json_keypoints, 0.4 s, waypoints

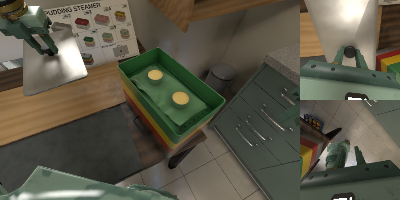R 397 -320 985, -1 0 -100, -1 -100 0, 28. L 467 423 1041, 16 5 -99, 31 -95 0, 33. Base. Head 12 55. Camera 160 15 1306, 56 12 -82, 21 -98 0
{"right": {"points": [397.8, -320.2, 1105.1, 397.1, -295.7, 985.2, 396.6, -344.2, 985.1]}, "left": {"points": [448.1, 416.6, 1159.8, 475.3, 398.0, 1041.4, 458.7, 448.3, 1041.5]}, "base": [0.0, 0.0, 0.000], "head": [0.212, 0.959]}

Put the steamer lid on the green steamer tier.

{"right": {"points": [397.8, -320.4, 1105.0, 397.1, -295.9, 985.1, 396.6, -344.4, 985.0]}, "left": {"points": [440.7, 338.6, 1201.4, 467.0, 326.0, 1083.0, 451.9, 366.5, 1083.3]}, "head": [0.214, 0.958]}
